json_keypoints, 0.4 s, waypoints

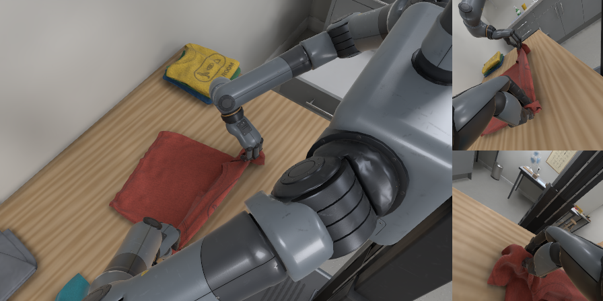R 361 -146 867, -1 -1 -100, -98 21 0, 0, tips 17 44 121, 25 59 125, 6 56 124, -13 51 121. L 360 236 856, 0 -1 -100, -20 98 -1, 0, tips 15 -40 123, 24 -52 125, 6 -51 126, -13 -48 121. Base. Camera 79 460 1864, 28 -47 -83, -82 -57 4
{"right": {"points": [362.2, -144.2, 986.8, 371.1, -147.8, 866.8, 351.5, -143.7, 866.9], "thumb": [17.2, 44.2, 121.1], "index": [24.6, 59.1, 124.6], "middle": [5.6, 55.9, 124.3], "ring": [-13.0, 51.4, 121.0]}, "left": {"points": [359.7, 237.2, 976.4, 357.6, 245.9, 856.3, 361.5, 226.3, 856.4], "thumb": [15.0, -39.7, 123.2], "index": [23.9, -51.6, 124.5], "middle": [5.6, -51.3, 126.2], "ring": [-12.6, -47.6, 121.3]}, "base": [0.0, 0.0, 0.000]}

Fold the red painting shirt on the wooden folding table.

{"right": {"points": [339.6, -141.7, 954.7, 348.9, -145.5, 834.7, 329.3, -141.4, 834.7], "thumb": [22.9, 76.5, 101.6], "index": [22.6, 35.2, 113.6], "middle": [5.6, 43.7, 118.3]}, "left": {"points": [338.0, 239.1, 946.5, 336.0, 248.5, 826.5, 339.8, 228.9, 826.6], "thumb": [23.0, -79.2, 100.6], "index": [21.9, -27.7, 111.6], "middle": [5.6, -34.6, 116.6]}}
